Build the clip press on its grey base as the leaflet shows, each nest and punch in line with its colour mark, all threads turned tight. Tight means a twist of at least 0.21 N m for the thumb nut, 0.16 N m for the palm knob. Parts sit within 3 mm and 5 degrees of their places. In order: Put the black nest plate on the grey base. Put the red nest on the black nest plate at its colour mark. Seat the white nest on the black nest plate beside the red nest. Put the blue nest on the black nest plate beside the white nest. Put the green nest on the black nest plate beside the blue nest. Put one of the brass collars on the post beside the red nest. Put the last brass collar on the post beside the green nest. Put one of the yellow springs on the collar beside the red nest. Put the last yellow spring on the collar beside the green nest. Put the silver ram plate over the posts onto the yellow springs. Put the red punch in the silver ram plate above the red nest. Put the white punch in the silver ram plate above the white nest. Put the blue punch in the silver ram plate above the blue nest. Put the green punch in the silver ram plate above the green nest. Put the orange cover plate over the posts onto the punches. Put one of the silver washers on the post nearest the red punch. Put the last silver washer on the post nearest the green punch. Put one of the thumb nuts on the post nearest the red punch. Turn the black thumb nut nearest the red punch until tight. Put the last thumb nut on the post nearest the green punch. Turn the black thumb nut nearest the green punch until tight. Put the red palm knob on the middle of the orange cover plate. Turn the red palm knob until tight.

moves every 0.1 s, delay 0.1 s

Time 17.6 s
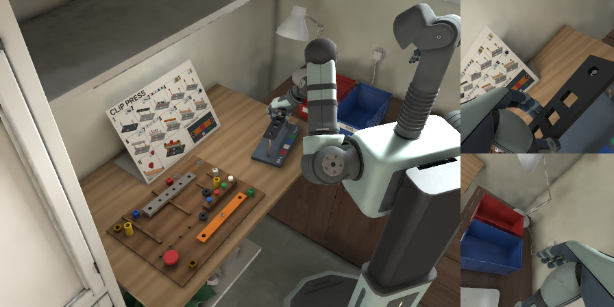C543 R670698565500600500471500596080t513490603i518589604m503590605r489590602e723661498 L547743552502600501591499460038t513487604i520436605m506436605r492464547e562645495

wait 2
L499500499500501500500
L499502499499502501500
L499503499
L500503499
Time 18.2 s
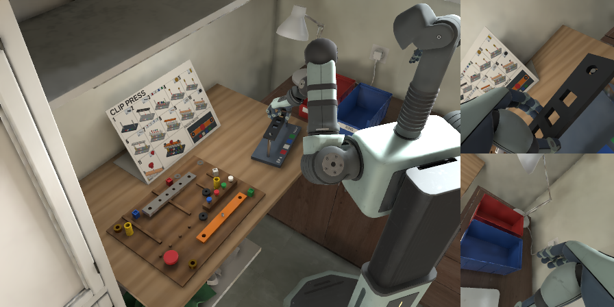C543 R670698565500600500471500596080t513490603i518589604m503590605r489590602e723661498 L547744552501600500591499458038t513487604i520436605m506436605r492464547e562646495

L500503499
L499504498
L498502499
hold
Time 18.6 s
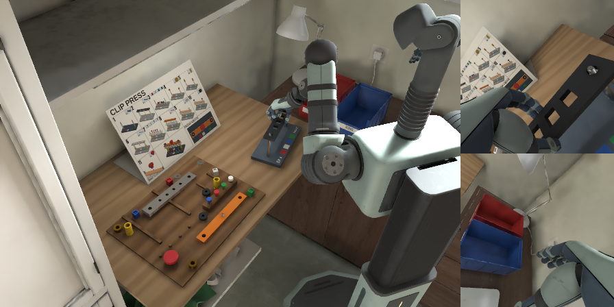C543 R670698565500600500471500596080t513490603i518589604m503590605r489590602e723661498 L547745552501600500591499458038t513487605i520436605m506436605r492464547e562647496

L498501499
L498501498
hold
L499501497
L500502497
L501502498
hold
L501502499
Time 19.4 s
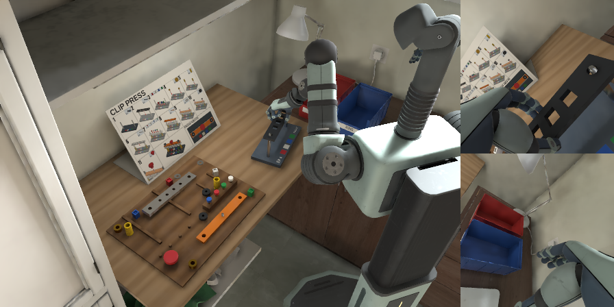C543 R670698565500600500471500596080t513490603i518589604m503590605r489590602e723661499 L546745552501600500591500458038t514487604i520436605m506436605r492464547e562647496

L501502500
L500502500
L500503499
hold
L499503498
L499500500
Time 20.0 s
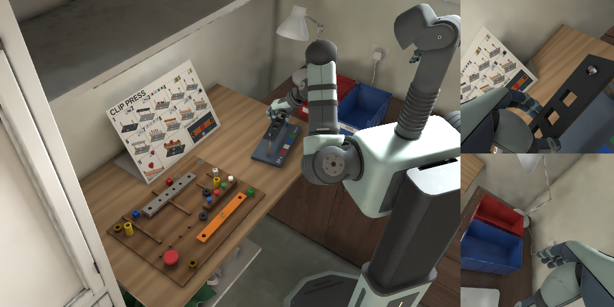C543 R670698565500600500471500596080t513490603i518589604m503590605r489590602e723661499 L546746553501600500591500458038t513487604i520436605m506436605r492464547e562647497

hold
L500501500
hold
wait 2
L500503498500501500500
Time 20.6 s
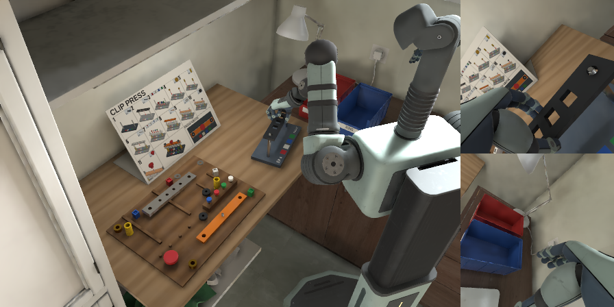C543 R670698565500600500471500596080t513490603i518589604m503590605r489590602e723661499 L546745553501600500591499458038t513487605i520436605m506436605r492464547e562647497

L500505497500502500500
L501506496500502499500
L501506497
L499500499500500500500
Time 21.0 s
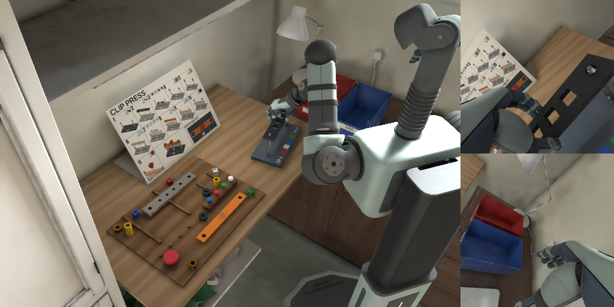C543 R670698565500600500471500596080t513490603i518589604m503590605r489590602e723661499 L546746553501600501590500456038t514487604i520436605m506436605r492464547e562647496

hold
L499500499
hold
hold
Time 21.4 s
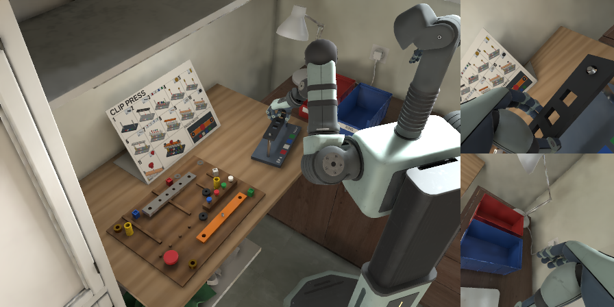C543 R670698565500600500471500596080t513490603i518589604m503590605r489590602e723661499 L546745553500600501590500456038t514487604i520436605m506436605r492464547e562647496

hold
L499499498
L499499497
L499499497
hold
L500499498t501472493m499513496
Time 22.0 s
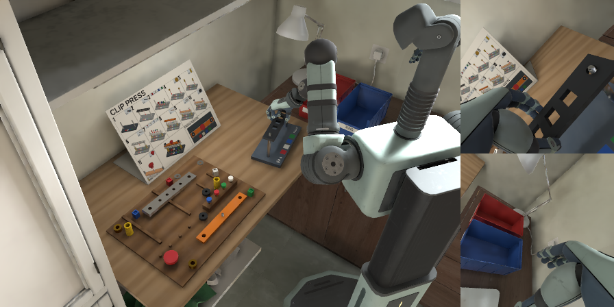C543 R670698565500600500471500596080t513490603i518589604m503590605r489590602e723661498 L546745552500600500590500456038t514487604i520436605m506436605r492464547e562646496

hold
hold
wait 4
L499499499499501499500
L499500499
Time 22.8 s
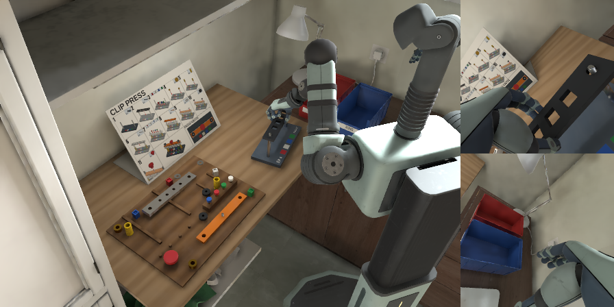C543 R670698565500600500471500596080t513490603i518589604m503590605r489590602e723661498 L546745552500600500590500456038t513487605i520436605m505436605r492464547e562646496

L499501499
L500502499
L500502499
hold
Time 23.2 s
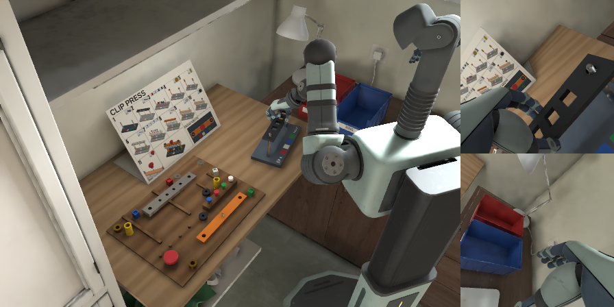C543 R670698565500600500471500596080t513490603i518589604m503590605r489590602e723661498 L546746552501600499590499456038t513487605i520436605m505436605r492464547e562647496

hold
hold
L499502498
L499506498
L499512499
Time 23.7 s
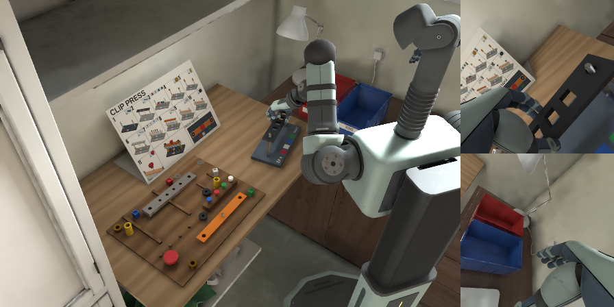C543 R670698565500600500471500596080t513490603i518589604m503590605r489590602e723661498 L546747552501600500590499456038t513487605i520436605m505436605r492464547e562647497

L499516499
L500520499
L500521499
L500522499
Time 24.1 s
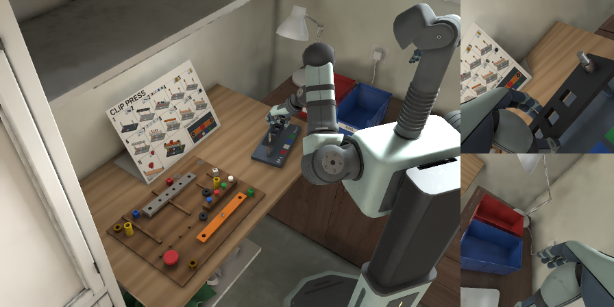C543 R670698565500600500471500596080t513490603i518589604m503590605r489590602e723661498 L546754552501600499590499456038t513487605i520436605m505436605r492464547e562651500

L499522498
L499522498
L500520499e495518509
L500516499t501472493e492517508
